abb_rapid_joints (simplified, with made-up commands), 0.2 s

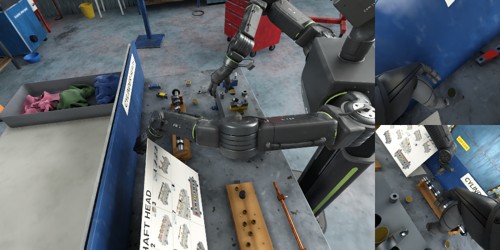R joints 121 38 -113 126 77 -51 60, 445 -35 217, -1 0 -100, 81 59 -1, 43, tips 13 11 105, 20 67 106, 5 67 105, -8 34 55, -18 33 49. L joints 98 25 -121 60 75 -49 67, 710 220 94, -1 0 -100, -95 -31 1, 43, tips 13 -12 105, 20 -67 106, 5 -67 105, -9 -34 55, -18 -32 50. Torso joints 702. Base. Camera 380 662 773, 21 -65 -73, -97 -22 -9
T_ROB_R: MoveAbsJ [121.0,37.8,-112.8,125.6,76.6,-50.5,59.6], v10, fine, tool0;
T_ROB_R: g_MoveTo 43.3;
T_ROB_R: Set_thumb [12.8,11.1,104.6];
T_ROB_R: Set_index [19.7,67.2,105.7];
T_ROB_R: Set_middle [4.9,66.8,105.2];
T_ROB_R: Set_ring [-8.1,34.0,55.0];
T_ROB_R: Set_little [-17.7,33.2,49.2];
T_ROB_L: MoveAbsJ [97.7,24.8,-121.4,60.5,75.0,-49.1,67.0], v10, fine, tool0;
T_ROB_L: g_MoveTo 42.6;
T_ROB_L: Set_thumb [12.8,-11.9,104.5];
T_ROB_L: Set_index [19.9,-66.9,105.5];
T_ROB_L: Set_middle [5.3,-67.2,105.2];
T_ROB_L: Set_ring [-8.5,-33.9,55.1];
T_ROB_L: Set_little [-17.7,-32.4,49.9];
Set_torso [701.6];
Set_base [0.0,0.0,0.0];

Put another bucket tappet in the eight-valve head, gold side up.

T_ROB_R: MoveAbsJ [113.9,45.1,-117.6,116.3,82.0,-40.0,31.1], v400, fine, tool0;
T_ROB_R: g_MoveTo 43.7;
T_ROB_R: Set_thumb [12.1,10.7,104.6];
T_ROB_R: Set_index [19.8,67.0,105.7];
T_ROB_R: Set_middle [4.9,66.8,105.1];
T_ROB_R: Set_ring [-8.1,33.5,55.0];
T_ROB_R: Set_little [-17.5,32.9,48.8];
T_ROB_L: MoveAbsJ [92.0,22.0,-121.1,53.2,74.2,-44.9,65.6], v200, fine, tool0;
T_ROB_L: g_MoveTo 43.0;
T_ROB_L: Set_thumb [12.8,-11.6,104.5];
T_ROB_L: Set_index [19.9,-67.1,105.5];
T_ROB_L: Set_middle [5.3,-67.5,105.2];
T_ROB_L: Set_ring [-8.6,-33.9,54.9];
T_ROB_L: Set_little [-17.7,-32.8,49.5];
Set_base [0.0,-0.1,0.0];
